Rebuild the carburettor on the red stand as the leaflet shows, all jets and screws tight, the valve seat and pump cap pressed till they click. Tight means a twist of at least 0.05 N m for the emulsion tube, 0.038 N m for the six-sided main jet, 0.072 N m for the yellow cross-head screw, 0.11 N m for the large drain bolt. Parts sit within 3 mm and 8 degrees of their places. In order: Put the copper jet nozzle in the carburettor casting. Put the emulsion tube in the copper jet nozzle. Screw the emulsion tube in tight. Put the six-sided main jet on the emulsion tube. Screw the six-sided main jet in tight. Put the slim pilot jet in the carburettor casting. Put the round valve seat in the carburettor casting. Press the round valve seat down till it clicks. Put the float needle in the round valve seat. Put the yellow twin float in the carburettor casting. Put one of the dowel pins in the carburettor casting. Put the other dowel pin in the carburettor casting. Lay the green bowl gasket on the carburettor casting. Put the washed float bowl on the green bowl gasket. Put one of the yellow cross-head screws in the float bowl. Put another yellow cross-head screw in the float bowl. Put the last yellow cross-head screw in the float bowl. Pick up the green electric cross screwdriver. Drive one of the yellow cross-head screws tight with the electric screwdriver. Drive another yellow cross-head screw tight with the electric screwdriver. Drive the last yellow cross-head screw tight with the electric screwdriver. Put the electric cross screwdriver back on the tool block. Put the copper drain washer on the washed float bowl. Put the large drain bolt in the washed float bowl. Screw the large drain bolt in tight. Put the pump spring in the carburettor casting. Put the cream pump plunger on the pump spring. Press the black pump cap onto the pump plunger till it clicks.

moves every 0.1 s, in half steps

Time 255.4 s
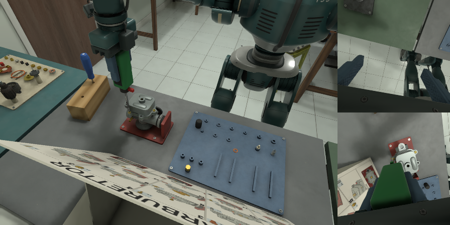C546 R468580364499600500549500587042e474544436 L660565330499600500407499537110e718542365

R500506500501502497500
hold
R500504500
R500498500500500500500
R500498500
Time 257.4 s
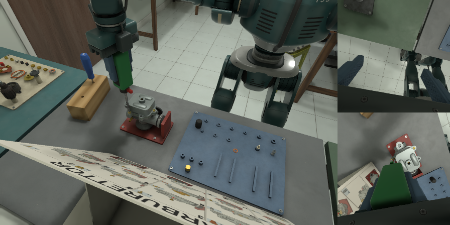C546 R467580364500600501564499577042e474544436 L660565329499600500407500537110e718542365

R500488500
R501474502498502501500
R499460503498504501500
R481450512500502500500
R458450524500494500500
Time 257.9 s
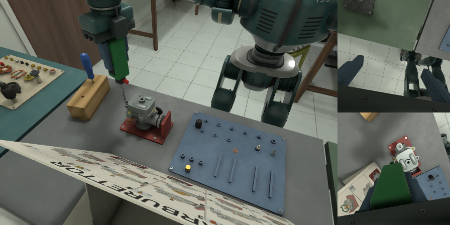C546 R465571366500600500565500576042e475541435 L660565329499600500407499537110e718542365

R434468538500484500500
R420490550501478502500
R415506553501474502500
R412514552500472500500
R416522550500472500500
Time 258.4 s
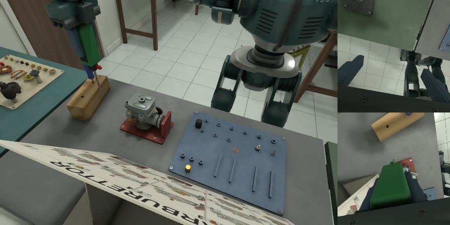C546 R442571379501600500546500589042e474542441 L660565329499600500407499537110e718542365

R417528549499472503500
R419530548499472503500
R425530546500474500500
R440528536500478500500
R456526527501484502500
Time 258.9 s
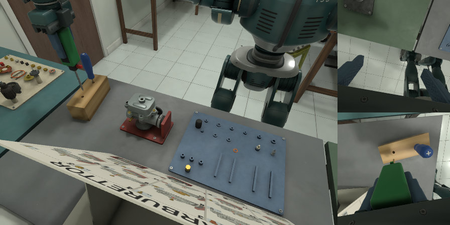C546 R423580391501600500525500597042e473545442 L660565329499600500407500537110e718542365

R474522516
R491518505
R500510500500498500500
hold
hold
hold
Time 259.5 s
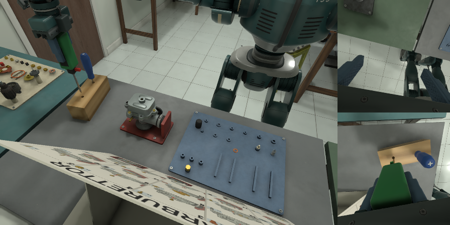C546 R421583392500600500522500598042e473546443 L660565329499600500407500537110e718542365

hold
R502508499
R501520497
R500532500e498506510
R500540500
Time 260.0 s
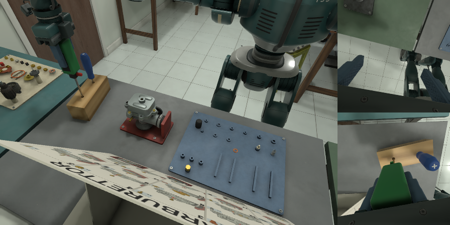C546 R421589392500600500522500598042e472547444 L660565329499600500407500537110e718542365

R500548500
R502556499
R500552500
R500536500
R502524499
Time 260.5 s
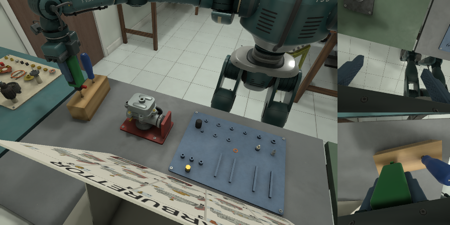C546 R421602392500600500522500598042e472552446 L660565329499600500407500537110e718542365

R502516499
R500508500
R501500502
hold
hold
hold
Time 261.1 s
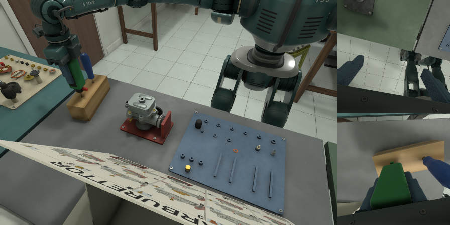C546 R421603392500600500522500598042e472553447 L660565329499600500407500537110e718542365

hold
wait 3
R502498499500500500516
hold
hold
hold
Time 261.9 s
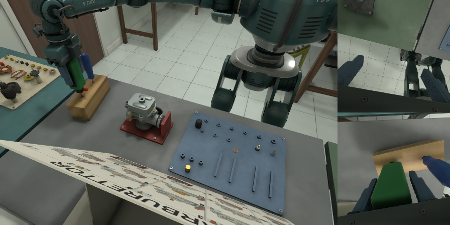C546 R421603392500600500522500598058e472553447 L660565329499600500407500537110e718542365

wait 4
R500502500
hold
hold
hold
R498480501
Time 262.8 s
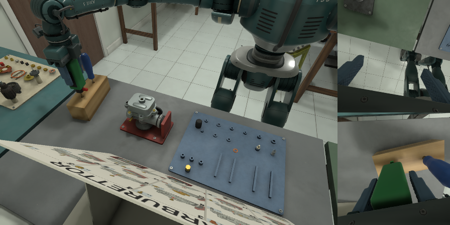C546 R421603392500600500522500598058e472553447 L660565329499600500407499537110e718542365

R498454501
R500424500
R504406498
R515406494500498500500
R530424489500494500500
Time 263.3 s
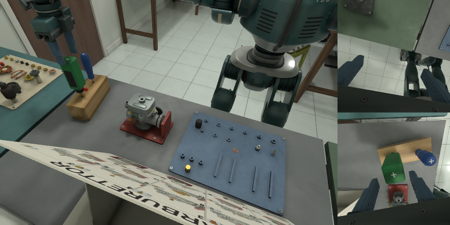C546 R423582391500600499521501598058e473546444 L660565329499600500407500537110e718542365

R558468477501486502500
R585512468503482501500
R596536464502480499500e497514529
R598538463499478498466e498510522
R601538464499480498500
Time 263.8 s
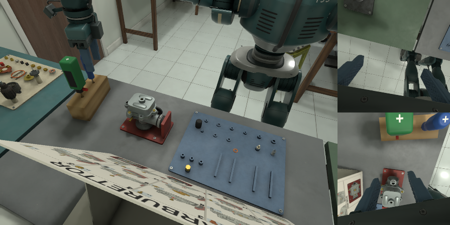C546 R446585382499600500503500600048e472548450 L660565329499600500407500537110e718542365

R598536463499480498500
R598538463501480497500
R600538462501478497500
R598536463499478498500
R598536463499480498500e501498472
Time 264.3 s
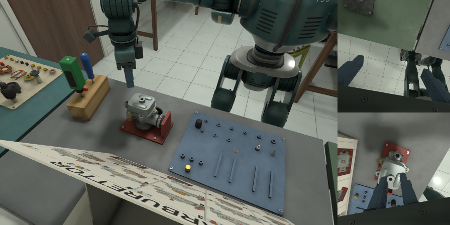C546 R473595372499600500483500599024e472550447 L660565329499600500407500537110e718542365

R598536463499480498500
R596534464500478500500
R596536464502478499500
R595534462501480497500
R598534463499480498500
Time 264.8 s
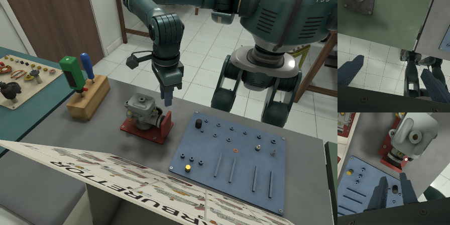C546 R500605362500600501464499593024e474551434 L660565329499600500407500537110e718542365

R598534463500480500500e518502434
R595534462500480500500e525502426
R595534462499478498500e529504426
R596534464499478498500
R599534465500480500500
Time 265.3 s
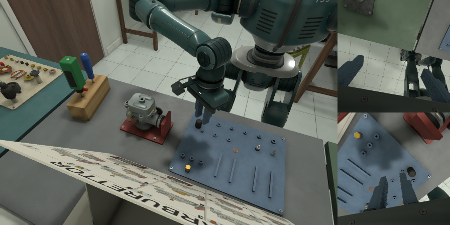C546 R526614352500600501446499584024e481552414 L660565329499600500407500537110e718542365

R596534464500480500500
R595536462499480498500
R588534466499482498500
R579532470500482500500
R556538478498486501500
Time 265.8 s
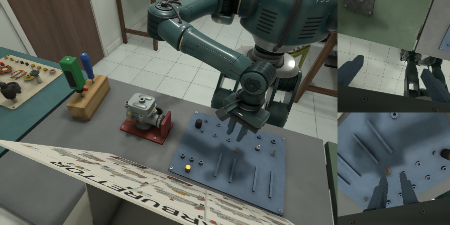C546 R550624343499600501432499573024e496557395 L660565329499600500407500537110e718542365

R532542488
R513538495499498498500
R504528500
R500514500
hold
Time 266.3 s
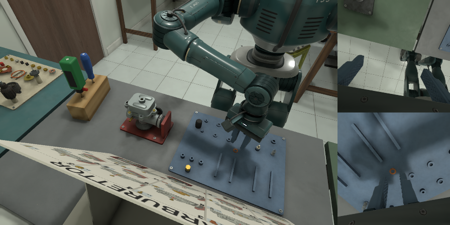C546 R553631342500600500431500572024e499562392 L660565329499600500407500537110e718542365

hold
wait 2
R499512498
R500524496
R501528497
R501526497
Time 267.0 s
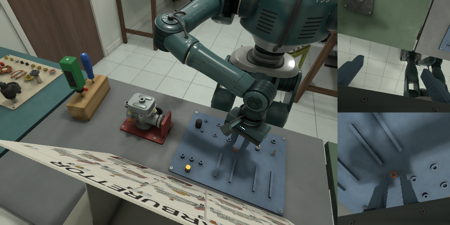C546 R553635342500600501431500572024e500564391 L660565329499600500407499537110e718542365

R499522498
R500514500
R501508502
hold
R500500500
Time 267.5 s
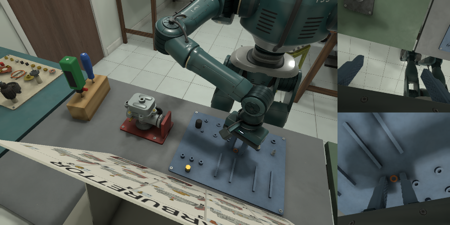C546 R553639342500600500431500572024e501566391 L660565329499600500407499537110e718542365

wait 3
R500502500
R500504500
R500506500
R500506500
hold
